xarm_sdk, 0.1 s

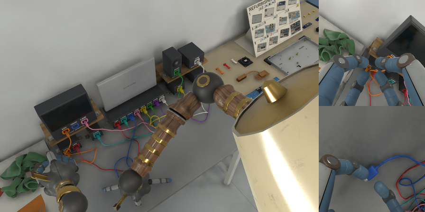R 545 116 23, 29 -14 -95, 85 -42 32, 22, tips 0 -22 161, 143 0 161, 0 20 161, -140 0 163. L 718 359 249, 90 6 -43, 43 -17 89, 25, tips 0 23 178, 22 0 179, 0 -22 179, -22 0 179. Base. Camera 86 239 1184, 52 -30 -80, -55 -83 -5
right.set_servo_cartesian([544.8, 116.5, 22.7, 161.2, 0.1, 63.7])
right.set_gripper_position(94)
right.move_thumb(0.0, -21.7, 161.2)
right.move_index(142.5, -0.4, 160.7)
right.move_middle(0.4, 19.6, 160.5)
right.move_ring(-139.6, -0.3, 163.2)
left.set_servo_cartesian([718.2, 358.6, 248.6, 115.7, -10.1, 89.1])
left.set_gripper_position(108)
left.move_thumb(0.0, 22.6, 178.5)
left.move_index(22.0, -0.1, 178.7)
left.move_middle(0.0, -21.9, 178.7)
left.move_ring(-21.8, 0.0, 178.8)
base.move(0.0, 0.0, 0.0)

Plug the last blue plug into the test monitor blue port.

right.set_servo_cartesian([544.9, 116.3, 13.4, 160.3, 0.2, 63.7])
right.set_gripper_position(89)
right.move_thumb(0.0, -19.5, 163.1)
right.move_index(146.4, -0.3, 157.7)
right.move_middle(0.4, 19.0, 162.9)
right.move_ring(-145.9, -0.3, 157.3)
left.set_servo_cartesian([718.3, 358.8, 248.5, 115.7, -10.1, 89.1])
left.set_gripper_position(110)
left.move_thumb(0.0, 22.9, 179.1)
left.move_index(21.9, 0.1, 178.9)
left.move_middle(0.0, -22.3, 178.8)
left.move_ring(-22.2, 0.0, 179.0)
